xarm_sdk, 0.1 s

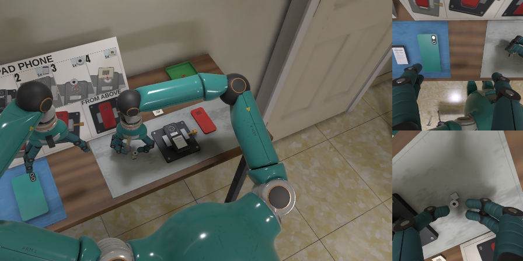R 453 61 13, -1 0 -100, 45 90 0, 26, tips 0 -22 130, 12 21 131, -12 21 131. L 417 278 158, 0 0 -100, 0 -100 0, 126, tips 0 75 145, 12 -74 147, -12 -74 147. Base. Camera -165 240 1001, 50 -33 -80, -42 -90 10
right.set_servo_cartesian([453.2, 61.0, 13.0, -180.0, -0.5, 153.6])
right.set_gripper_position(175)
right.move_thumb(0.0, -22.1, 129.8)
right.move_index(11.5, 21.1, 131.1)
right.move_middle(-11.5, 20.9, 131.1)
left.set_servo_cartesian([417.0, 277.6, 158.4, -180.0, 0.0, 0.0])
left.set_gripper_position(850)
left.move_thumb(0.0, 75.1, 145.4)
left.move_index(11.5, -74.0, 146.6)
left.move_middle(-11.5, -74.0, 146.6)
base.move(0.0, 0.0, 0.0)

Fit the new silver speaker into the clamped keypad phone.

right.set_servo_cartesian([452.2, 61.0, 7.0, -180.0, -0.5, 146.6])
right.move_thumb(0.0, -22.0, 129.8)
right.move_index(11.5, 21.2, 131.0)
right.move_middle(-11.5, 21.6, 131.0)
left.set_servo_cartesian([416.8, 277.5, 158.2, -180.0, 0.0, 0.0])
